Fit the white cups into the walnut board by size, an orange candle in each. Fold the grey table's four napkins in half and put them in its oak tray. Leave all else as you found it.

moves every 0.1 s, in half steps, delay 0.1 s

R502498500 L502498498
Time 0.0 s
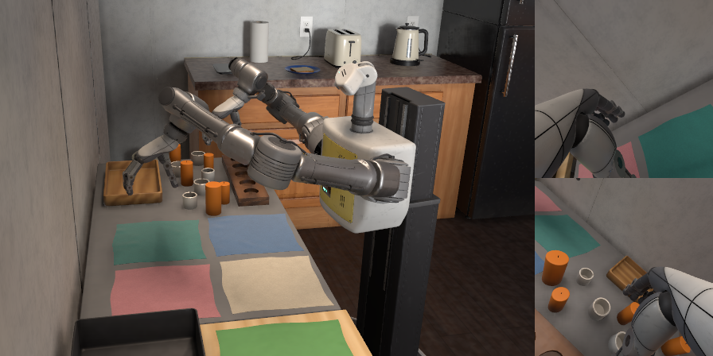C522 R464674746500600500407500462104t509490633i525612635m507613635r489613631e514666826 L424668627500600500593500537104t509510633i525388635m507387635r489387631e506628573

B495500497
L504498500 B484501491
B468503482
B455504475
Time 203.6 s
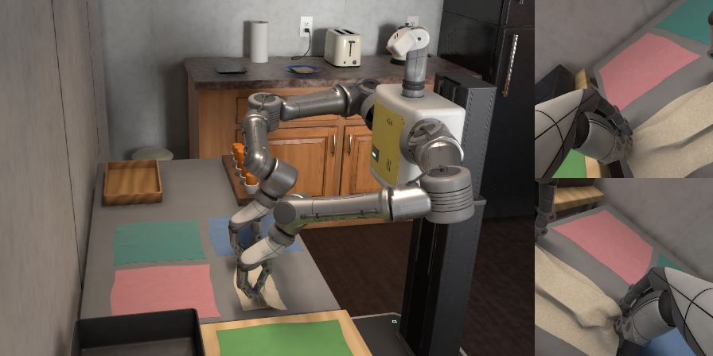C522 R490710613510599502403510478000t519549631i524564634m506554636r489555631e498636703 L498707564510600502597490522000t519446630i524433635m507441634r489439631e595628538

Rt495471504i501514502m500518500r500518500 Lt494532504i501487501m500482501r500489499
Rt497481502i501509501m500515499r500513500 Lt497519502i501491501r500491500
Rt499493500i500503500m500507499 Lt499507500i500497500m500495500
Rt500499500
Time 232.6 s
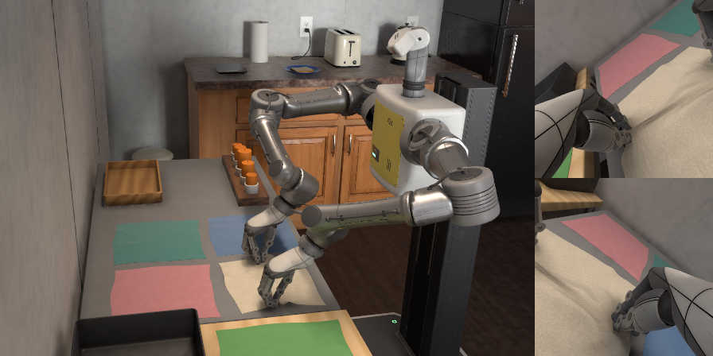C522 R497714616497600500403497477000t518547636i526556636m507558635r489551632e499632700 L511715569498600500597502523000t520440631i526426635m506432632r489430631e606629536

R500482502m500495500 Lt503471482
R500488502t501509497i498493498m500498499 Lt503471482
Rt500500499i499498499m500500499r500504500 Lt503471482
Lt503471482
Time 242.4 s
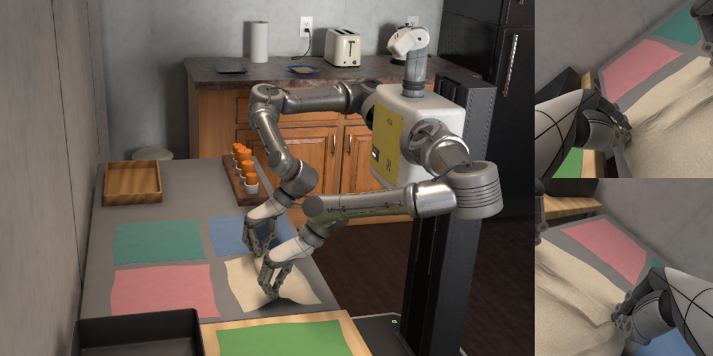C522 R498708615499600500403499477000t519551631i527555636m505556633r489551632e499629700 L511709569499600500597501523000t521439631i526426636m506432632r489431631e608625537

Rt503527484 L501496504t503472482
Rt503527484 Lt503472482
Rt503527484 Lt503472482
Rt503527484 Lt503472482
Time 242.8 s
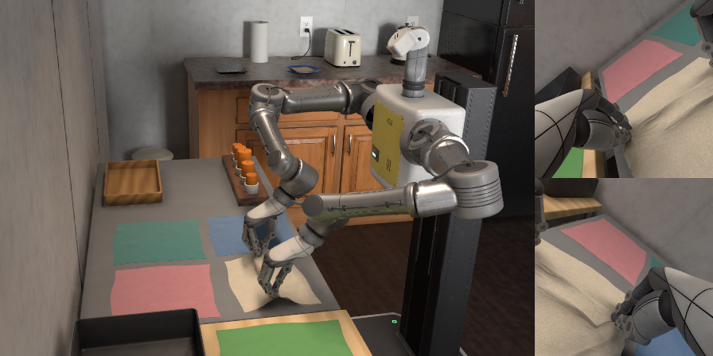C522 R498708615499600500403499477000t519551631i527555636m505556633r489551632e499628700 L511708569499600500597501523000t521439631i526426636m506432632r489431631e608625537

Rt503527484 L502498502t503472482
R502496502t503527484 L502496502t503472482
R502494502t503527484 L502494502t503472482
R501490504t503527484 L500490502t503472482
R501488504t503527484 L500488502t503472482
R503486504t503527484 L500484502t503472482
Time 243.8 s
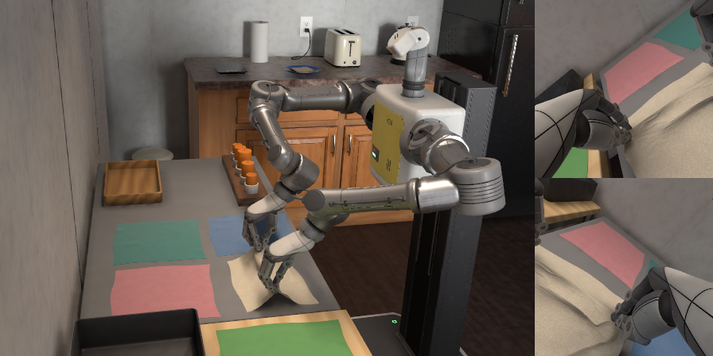C522 R498704615499600500403499477000t519551631i527555636m505556633r489551632e499626701 L511704569499600500597501523000t521439631i526426636m506432632r489431631e609623537

R501470504t503527484 L500470502t503472482
R503468504t503527484 L502470502t503472482
R502468502t503527484 L503468504t503472482
R502470502t503527484 L503468504t503472482
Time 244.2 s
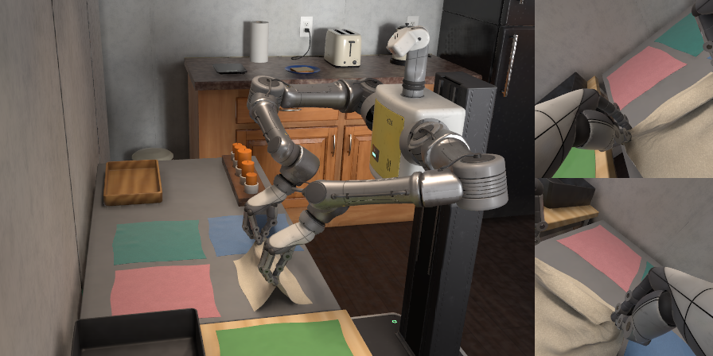C522 R498699616499600500403499477000t519551631i527555636m505556633r489551632e499622702 L511699569499600500597502523000t521439631i526426636m506432632r489431631e610621537

R501470504t503527484e499494504 L500468502t503472482
R501470504t503527484 L500468502t503472482
R503468504t503527484 L502468502t503472482
R502468502t503527484 L502470502t503472482
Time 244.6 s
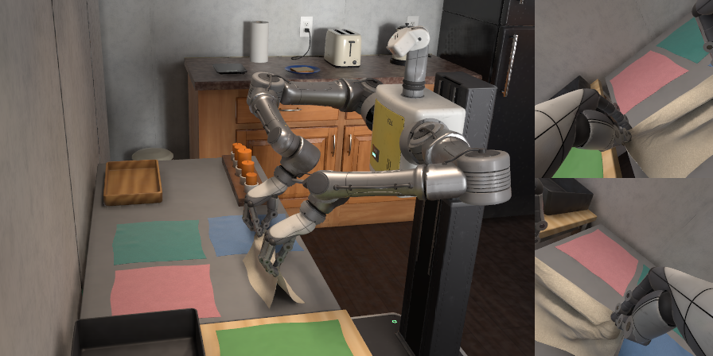C522 R498692616499600500403499477000t519551631i527555636m505556633r489551632e499619703 L511692569498600500597502523000t521439631i526426636m506432632r489431631e612618538

R502468502t503527484 L502468502t503472482
R502468502t503527484 L500468502t503472482
R503468504t503527484 L500468502t503472482
R501470504t503527484 L500470502t503472482
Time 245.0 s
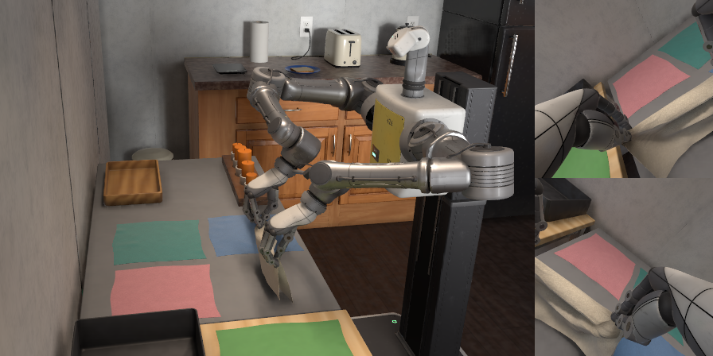C522 R498686616499600500403499477000t519551631i527555636m505556633r489551632e499616704 L511686569498600500597502523000t521439631i526426636m506432632r489431631e613616538

R501470504t503527484 L503468504t503472482
R503470504t503527484 L503468504t503472482
R503468504t503527484 L502468502t503472482
R500472502t503527484 L500472502t503472482
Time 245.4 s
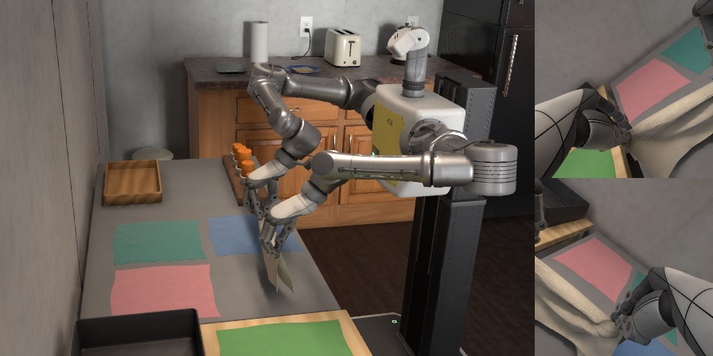C522 R498680616499600500403499477000t519551631i527555636m505556633r489551632e499612704 L511680569499600500597501523000t521439631i526426636m506432632r489431631e615614538

R500474502t503527484 L500474502t503472482
R502478502t503527484 L500478502t503472482
R503480504t503527484 L502480502t503472482
R503484504t503527484 L502484502t503472482
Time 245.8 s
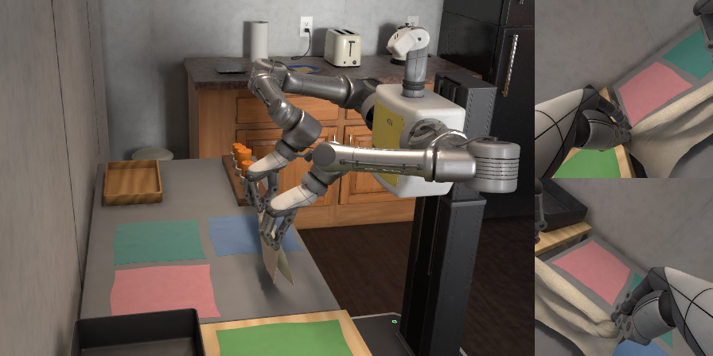C522 R498675616499600500403499477000t519551631i527555636m505556633r489551632e500609705 L511675569499600500597501523000t521439631i526426636m506432632r489431631e615613539

R502486502t503527484 L502486502t503472482
R500490502t503527484 L501490504t503472482
R500494502t503527484 L501492504t503472482
Rt503527484 Lt503472482
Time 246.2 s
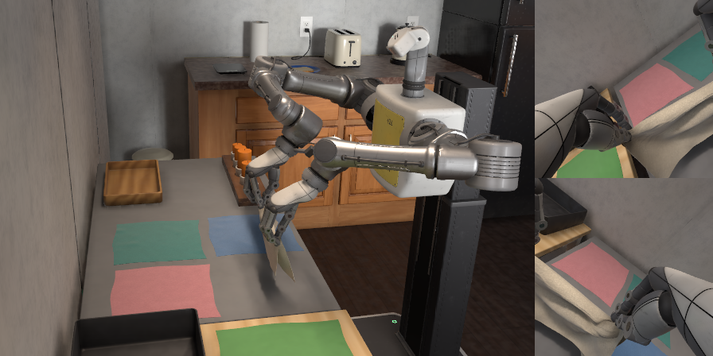C522 R498672616499600500403499477000t519551631i527555636m505556633r489551632e500608705 L511672568499600500597501523000t521439631i526426636m506432632r489431631e616612539

Rt503527484 Lt503472482
R503496504t503527484 Lt503472482
Rt503527484 Lt503472482
Rt503527484 Lt503472482
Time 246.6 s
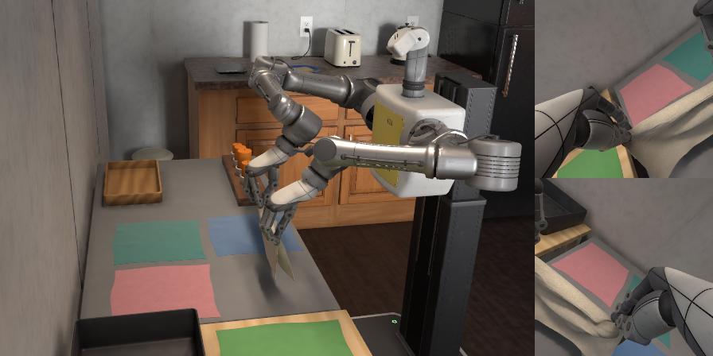C522 R498672616499600500403499477000t519551631i527555636m505556633r489551632e500607705 L511672569499600500597501523000t521439631i526426636m506432632r489431631e616612539

Rt503527484 Lt503472482
Rt503527484 Lt503472482
Rt503527484 Lt503472482
Rt503527484 Lt503472482
Rt503527484 Lt503472482
Rt503527484 Lt503472482
R499498506t503527484 L499498506t503472482
R496498511t503527484 L496498511t503472482
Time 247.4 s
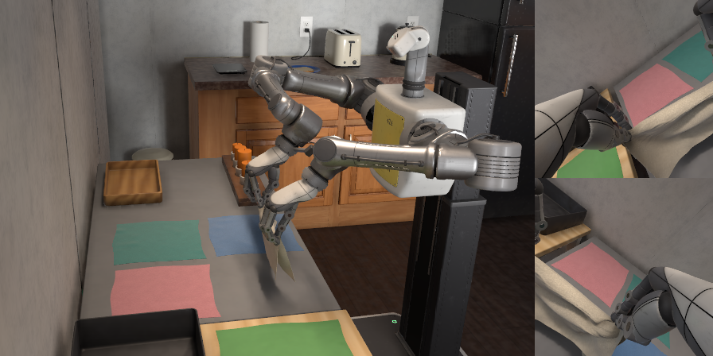C522 R498672616499600500403499477000t519551631i527555636m505556633r489551632e500607705 L511672569499600500597501523000t521439631i526426636m506432632r489431631e616612539

R493498516t503527484 L493496516t503472482
R490498520t503527484 L490496520t503472482
R486498525t503527484 L486496525t503472482
R483498530t503527484 L484496532t503472482
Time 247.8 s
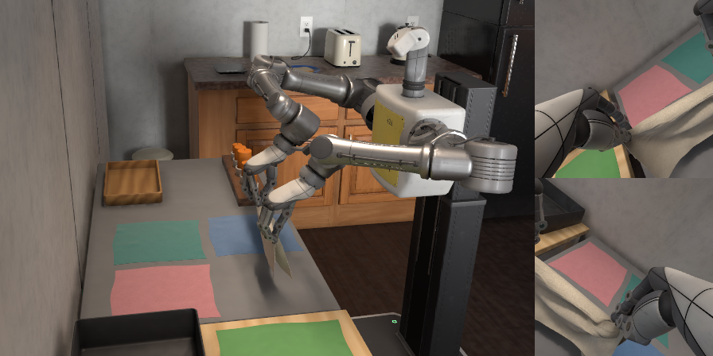C522 R497672618499600500403499477000t519551631i527555636m505556633r489551632e499607708 L510672570499600500597501523000t521439631i526426636m506432632r489431631e613613539

R478496537t503527484 L480496536t503472482
R475496541t503527484 L477496541t503472482e453512499
R472496548t503527484 L474496546t503472482e443510502
R469496553t503527484 L471496552t503472482
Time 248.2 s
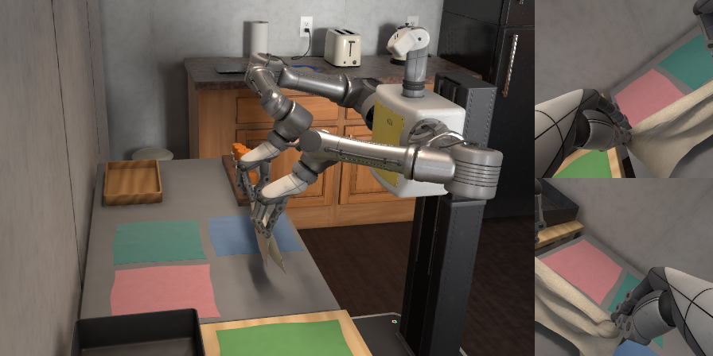C522 R492672624499600499403499477000t519551631i527555636m505556633r489551632e496607715 L506672577499600500597501523000t521439631i526426636m506432632r489431631e605616538

R466496557t503527484 L468496557t503472482
R462496560t503527484 L464494560t503472482
R461496562502500500500t503527484 L461494564t503472482
R461496564t503527484 L461494564t503472482
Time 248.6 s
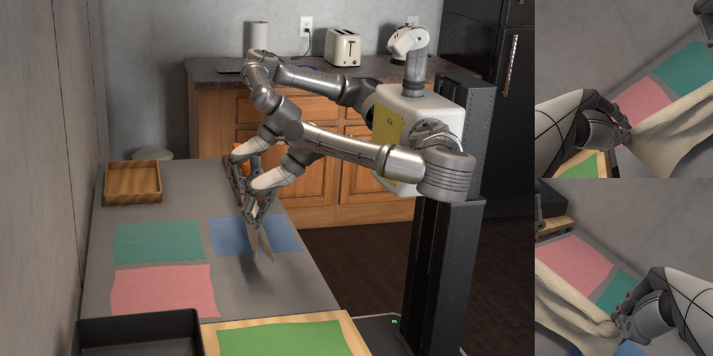C522 R484671636499600499403499477000t519551631i527555636m505556633r489551632e493606727 L498671589499600500597501523000t521439631i526426636m506432632r489431631e591619539

R461496564t503527484e490512565 L463496564t503472482
R461494564t503527484 L464496566t503472482
R461494564t503527484 L464496566t503472482
R461496564t503527484 L461494564t503472482
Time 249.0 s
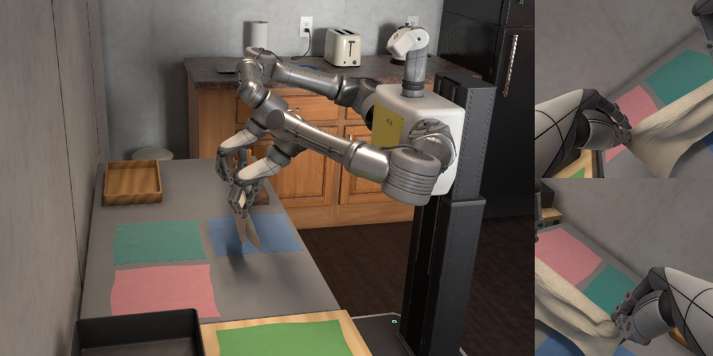C522 R476671649499600500403499477000t519551631i527555636m505556633r489551632e491607742 L490671602499600500597501523000t521439631i526426636m506432632r489431631e575622544

R461496562t503527484 L463496564t503472482
R461496562t503527484 L461494564t503472482
R461496564t503527484 L463496564t503472482
R461496564t503527484 L463494564t503472482
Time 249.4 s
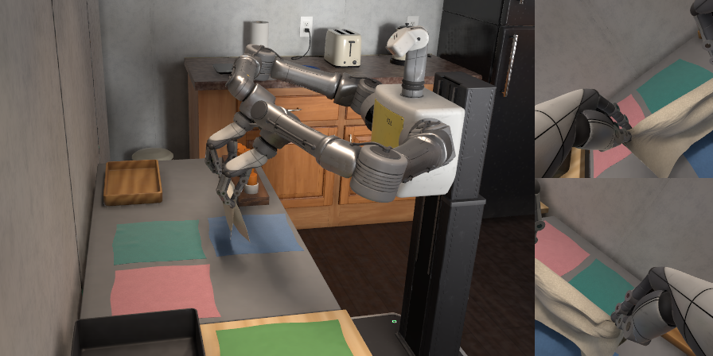C522 R468670661499600500403499477000t519551631i527555636m505556633r489551632e491608755 L482670614499600500597501523000t521439631i526426636m506432632r489431631e560623551

R461494564t503527484 L463496564t503472482
R461496564t503527484 L463494564t503472482
R461496564t503527484 L463496564t503472482
R461496562t503527484 L461494564t503472482
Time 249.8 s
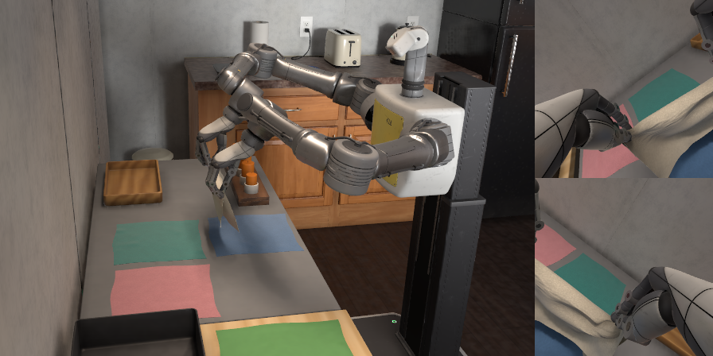C522 R458670676499600500403499477000t519551631i527555636m505556633r489551632e493609768 L473670628499600500597501523000t521439631i526426636m506432632r489431631e547624561

R461496562t503527484 L463496562t503472482
R461494562t503527484 L463496562t503472482
R463494562t503527484 L463496562t503472482
R464496560t503527484 L464494560t503472482
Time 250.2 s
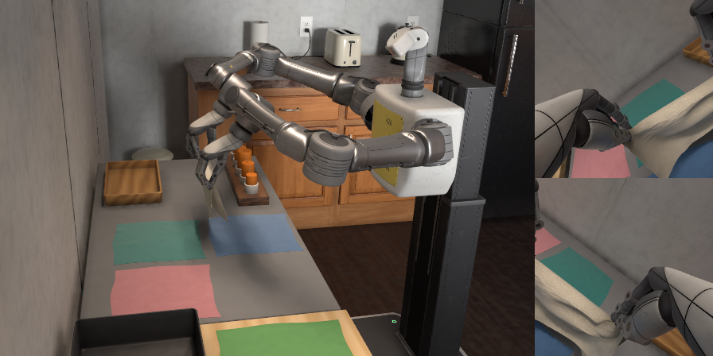C522 R450669689499600500403499477000t519551631i527555636m505556633r489551632e497610779 L464669641499600500597501523000t521439631i526426636m506432632r489431631e536624573

R466496555t503527484 L468496555t503472482
R468496549t503527484 L471496550t503472482
R474496544t503527484 L474496544t503472482
R477496539t503527484 L479496539t503472482
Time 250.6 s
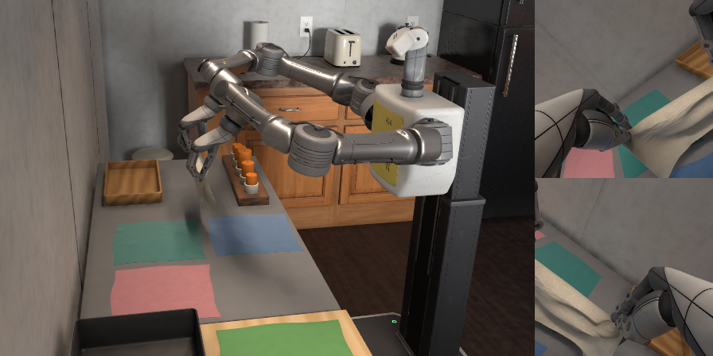C522 R442669701499600500403499477000t519551631i527555636m505556633r489551632e500612788 L457668654499600500597501523000t521439631i526426636m506432632r489431631e528623585

R480494534t503527484 L482496534t503472482
R483496528t503527484 L485496529t503472482
R486496523t503527484 L488498523t503472482
R491498516t503527484 L489498518t503472482
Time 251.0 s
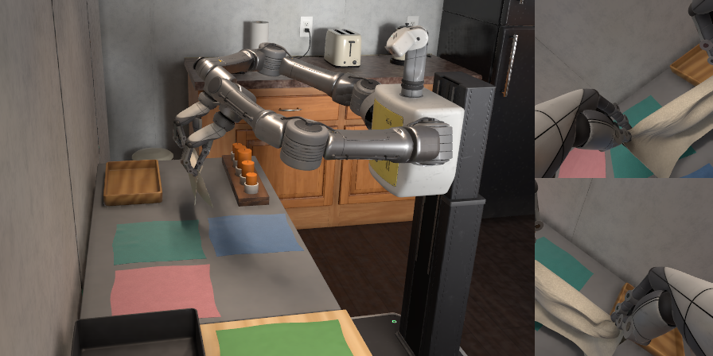C522 R438668707499600500403499477000t519551631i527555636m505556633r489551632e502612792 L453668660499600499597501523000t521439631i526426636m506432632r489431631e524623592

R494498511t503527484 L494496511t503472482
R497498507t503527484 L497496507t503472482
R500496502t503527484 Lt503472482
R502496500t503527484 Lt503472482
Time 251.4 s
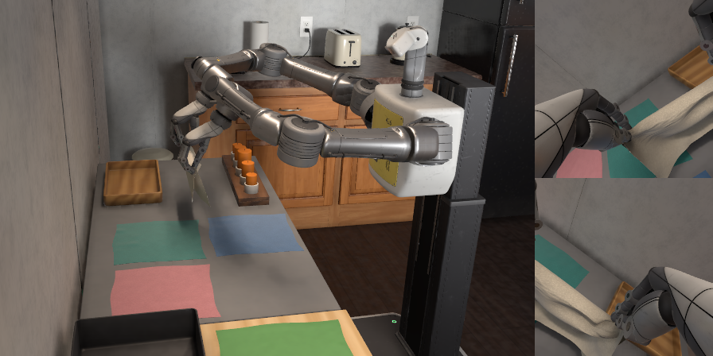C522 R435668711499600500403499477000t519551631i527555636m505556633r489551632e503613794 L450668664499600500597501523000t521439631i526426636m506432632r489431631e522622596

Rt503527484 Lt503472482
Rt503527484 Lt503472482
Rt503527484 Lt503472482
Rt503527484 Lt503472482
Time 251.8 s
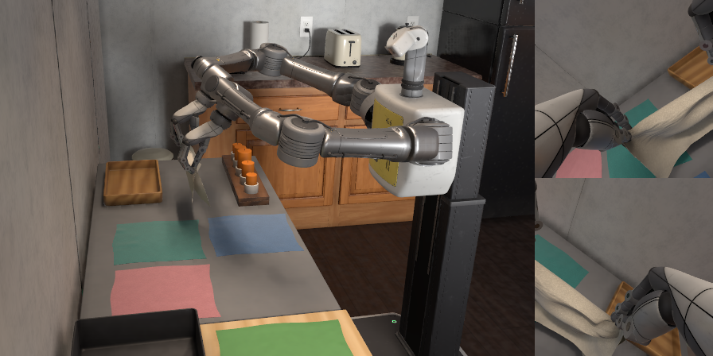C522 R435668711499600500403499477000t519551631i527555636m505556633r489551632e503613794 L450668664499600500597501523000t521439631i526426636m506432632r489431631e522622596

R504498497t503527484 L504498497t503472482
R505498495t503527484 L505498495t503472482
Rt503527484 Lt503472482
Rt503527484 Lt503472482
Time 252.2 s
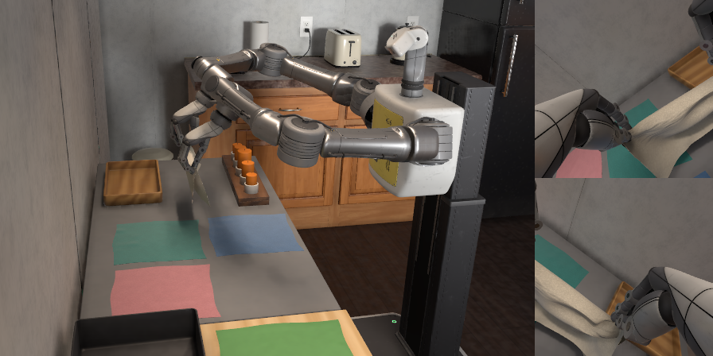C522 R435668711499600500403499477000t519551631i527555636m505556633r489551632e503613793 L450668664499600500597501523000t521439631i526426636m506432632r489431631e522622595

Rt503527484 Lt503472482
Rt503527484 Lt503472482
Rt503527484 Lt503472482 B501498500
Rt503527484 Lt503472482 B504491500
Rt503527484 Lt503472482 B509481500
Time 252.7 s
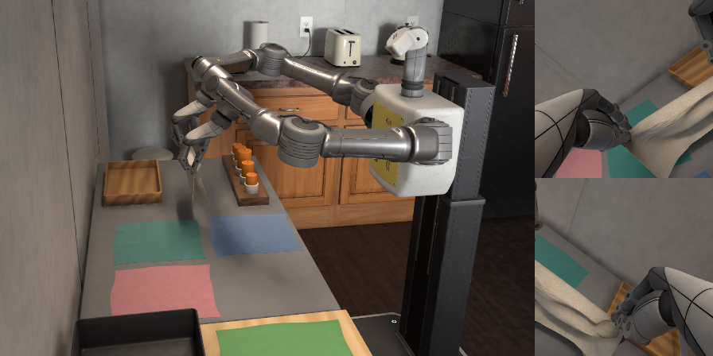C522 R435668711499600500403499477000t519551631i527555636m505556633r489551632e503613794 L450668664499600500597501523000t521439631i526426636m506432632r489431631e522623596

Rt503527484 Lt503472482 B515469500
Rt503527484 Lt503472482 B520459500
Rt503527484 Lt503472482 B524451500
Rt503527484 Lt503472482 B527446499
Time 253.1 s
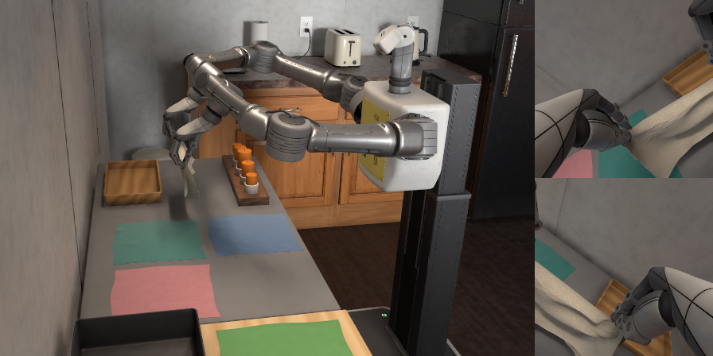C522 R425668723499600500403499477000t519551631i527555636m505556633r489551632e494613803 L440668676499600500597501523000t521439631i526426636m506432632r489431631e514623606

Rt503527484 Lt503472482 B529441499
Rt503527484 Lt503472482 B530439500
Rt503527484 Lt503472482 B529440500
Rt503527484 Lt503472482 B528442499
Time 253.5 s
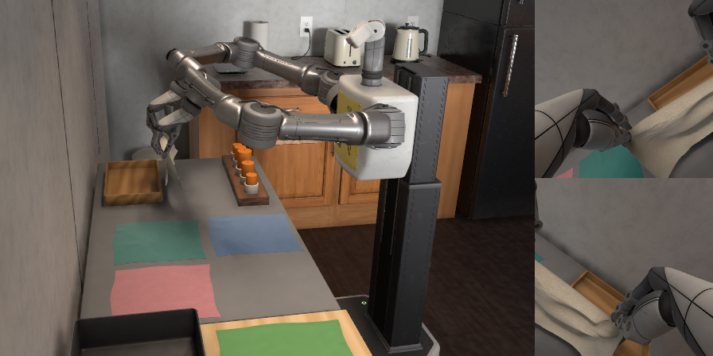C522 R410668742499600500403499477000t519551631i527555636m505556633r489551632e478613824 L425668695499600500597501523000t521439631i526426636m506432632r489431631e497623626

Rt503527484 Lt503472482 B526446499
Rt503527484 L504498497500500500500t503472482 B523453500
Rt503527484 Lt503472482 B519462500
Rt503527484 Lt503472482 B514472500
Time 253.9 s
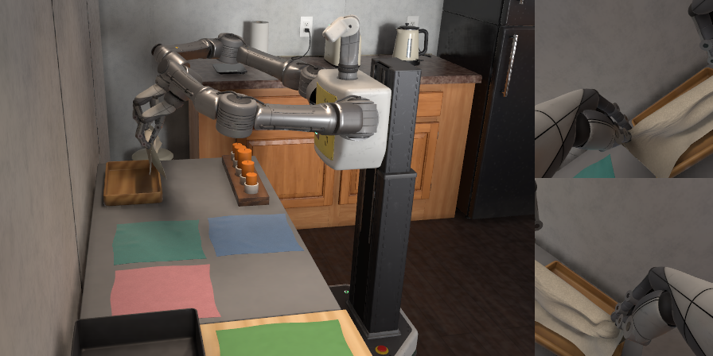C522 R392668764499600500403499477000t519551631i527555636m505556633r489551632e462613844 L407668717499600499597501523000t521439631i526426636m506432632r489431631e481622646

Rt503527484 L507496493t503472482 B508482500
Rt503527484 Lt503472482
Rt503527484 Lt503472482
Rt503527484 Lt503472482
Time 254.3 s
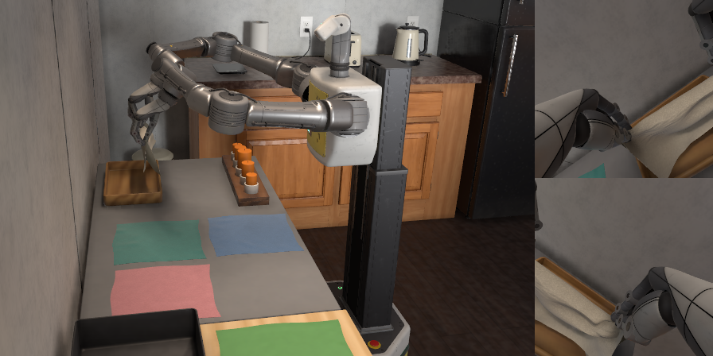C522 R388668769499600500403499477000t519551631i527555636m505556633r489551632e456613851 L403668722499600499597501523000t521439631i526426636m506432632r489431631e475622653

Rt503527484 Lt503472482
Rt503527484 Lt503472482
Rt503527484 Lt503472482
Rt503527484 Lt503472482
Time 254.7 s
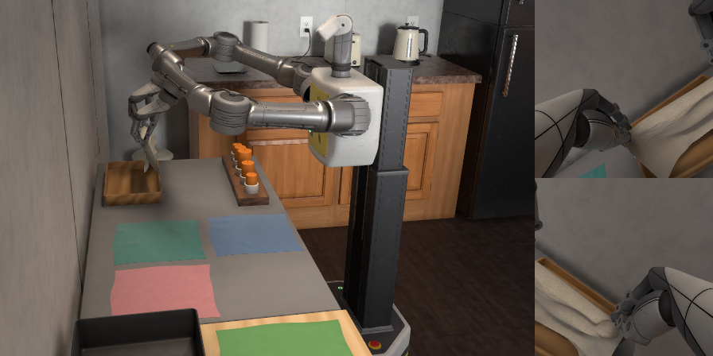C522 R388668769499600500403499477000t519551631i527555636m505556633r489551632e456613851 L403668722499600499597501523000t521439631i526426636m506432632r489431631e475623653

Rt503527484 Lt503472482
Rt503527484 Lt503472482
Rt503527484 Lt503472482
Rt503527484 Lt503472482
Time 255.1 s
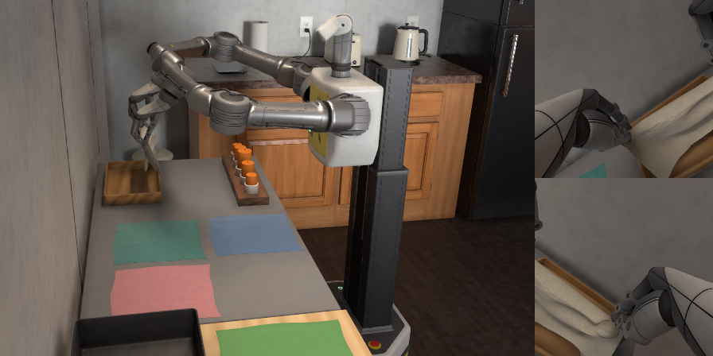C522 R388668769499600500403499477000t519551631i527555636m505556633r489551632e456613851 L403668722499600499597501523000t521439631i526426636m506432632r489431631e475622653

Rt503527484 Lt503472482
Rt503527484 Lt503472482
Rt503527484 Lt503472482
Rt503527484 Lt503472482
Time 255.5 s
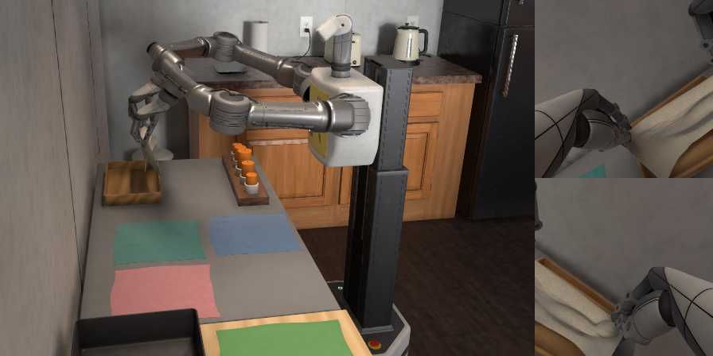C522 R388668769499600500403499477000t519551631i527555636m505556633r489551632e456613851 L403668722499600499597501523000t521439631i526426636m506432632r489431631e475622653

Rt503527484 Lt503472482
Rt503527484 Lt503472482
Rt503527484 Lt503472482
R500498498500500502500t503527484 L500498498500500502500t503472482
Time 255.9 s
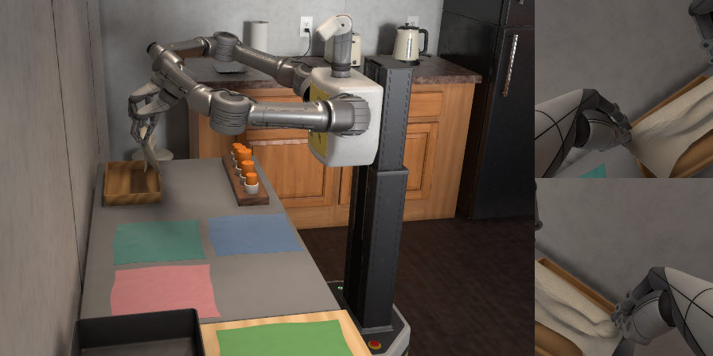C522 R388668769499600500403499477000t519551631i527555636m505556633r489551632e456613851 L403668722499600499597501523000t521439631i526426636m506432632r489431631e475622653

R497498496499500504500t503527484 L497498496499500504500t503472482
R493498497499500504500t503527484 L493500497499500504500t503472482
R491498498499500506500t503527484 L489500496499500506500t503472482
R487500496498500509500t503527484 L485500495498500509500t503472482
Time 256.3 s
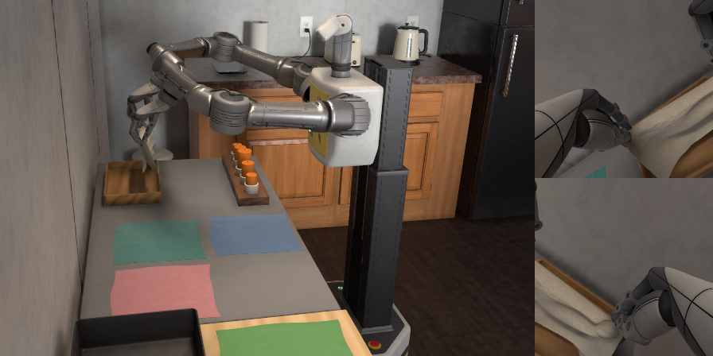C522 R387668769497600500403497477000t519551631i527555636m505556633r489551632e456613851 L402668722497600499597503523000t521439631i526426636m506432632r489431631e475622653

R485502495496500513500t503527484 L483500495498500513500t503472482
R480500494496500513500t503527484 L481500496497500515500t503472482
R478500494497500515500t503527484 L478502494497500515500t503472482
R477500494497500515500t503527484 L477500494497500515500t503472482
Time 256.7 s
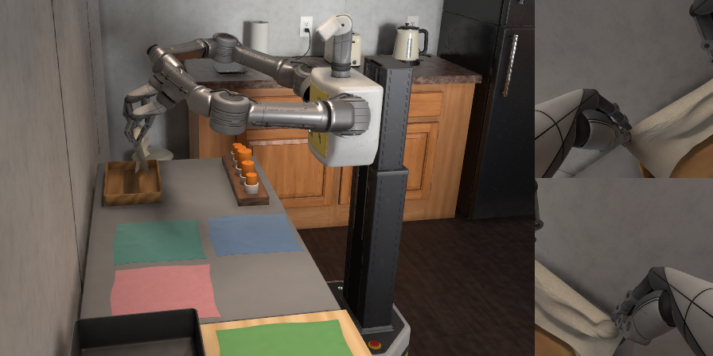C522 R383669768490599498403489477000t519551631i527555636m505556633r489551632e456614851 L397669721489599497597511523000t521439631i526426636m506432632r489431631e475623653

R477502494497500515500t503527484 L476502492496500513500t503472482
R477502494497500515500t503527484 L476502492497500515500t503472482
R478502494497500515500t503527484 L477502494499500515500t503472482
R478500494497500515500t503527484 L477500494499500515500t503472482
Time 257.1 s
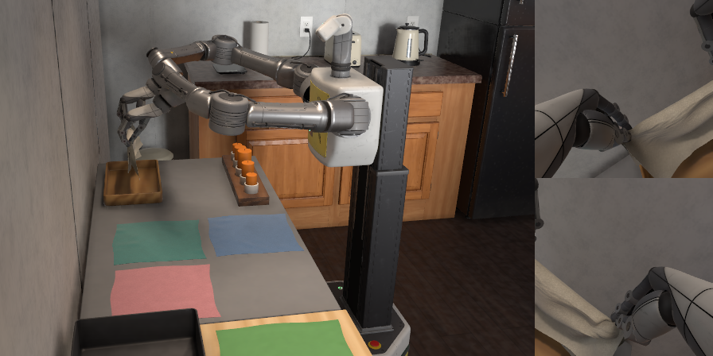C522 R376669767478597495405478478000t519551631i527555636m505556633r489551632e455616851 L391670720478597494595523522000t521439631i526425636m506432632r489431631e475623654

R477502494497500515500t503527484 L477502494497500515500t503472482
R477506496497500515500t503527484 L476506492497500515500t503472482
R479512496497500515500t503527484 L477512494497500515500t503472482
R480520494497500515500t503527484 L478518494496500513500t503472482
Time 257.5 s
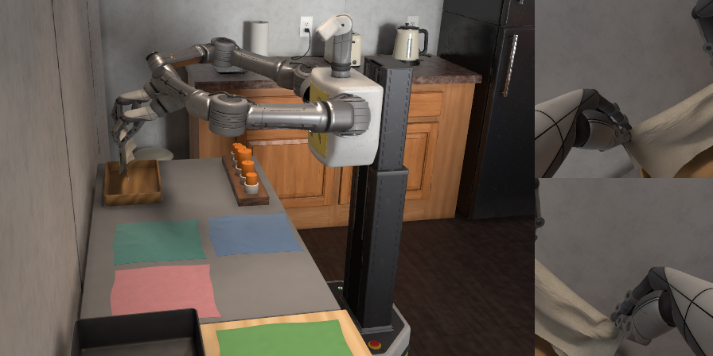C522 R370671766468595493408468479000t519551631i527555636m505556633r489551632e454618850 L385671718468595492592532521000t521438631i526425636m506432632r489431631e474625655

R484524493498500513500t503527484 L482522493498500513500t503472482
R489524494498500511500t503527484 L487524494498500511500t503472482
R491520496498500509500t503527484 L489522496498500511500t503472482i496526491
R493518497499500506500t503527484 L491516496t503472482
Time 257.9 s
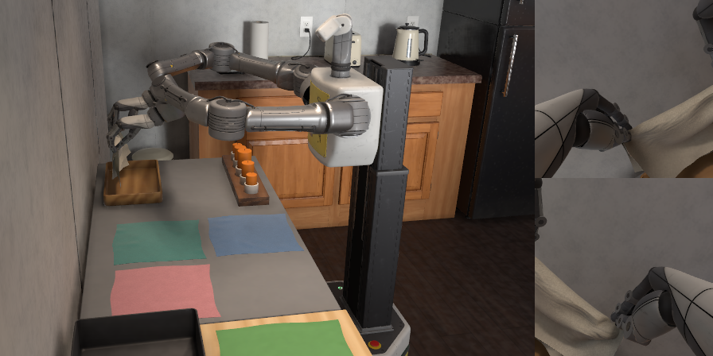C522 R366675765462592491411461479000t519551631i527555636m505556633r489551632e453622849 L381675718462592491590539521000t521438631i526425636m506432632r489431631e474628656

R495512497499500506500t503527484 L495512495499500506500t503472482
R497508496t503527484 L497508496t503472482
R500504498t503527484 L500504498t503472482
R502500498500500502500t503527484 Lt503472482
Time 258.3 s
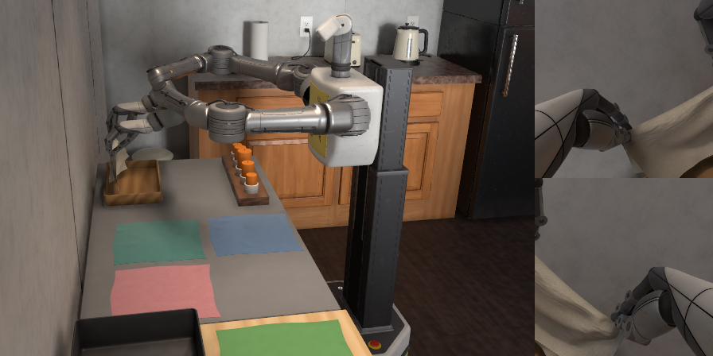C522 R365679765458590490412457479000t519551631i527555636m505556633r489551632e453625849 L378678717458590490588543520000t521438631i526425636m506432632r489431631e474630656

Rt503527484 Lt503472482
Rt503527484 Lt503472482
Rt503527484 Lt503472482
Rt503527484 Lt503472482
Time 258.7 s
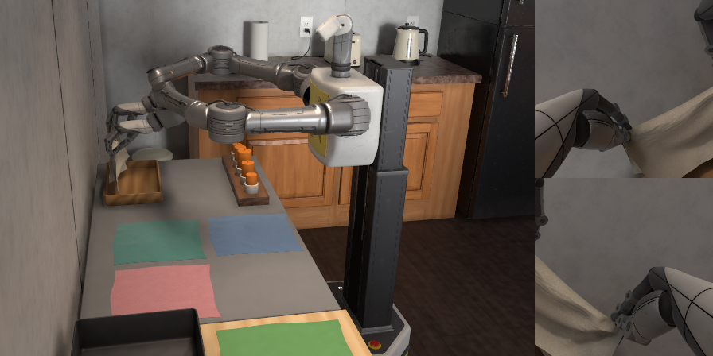C522 R364679764457590490412456479000t519551631i527555636m505556633r489551632e452626849 L378678717458590490588543520000t521438631i526425636m506432632r489431631e474630656

Rt503527484 Lt503472482
Rt503527484 Lt503472482
Rt503527484 Lt503472482
Rt503527484 Lt503472482
Rt503527484 Lt503472482
Rt503527484 Lt503472482
Rt503527484 Lt503472482
Rt503527484 L502500498t503472482
R502498498t503527484 L502500498500500502500t503472482
R500498498498500502500t503527484 Lt503472482
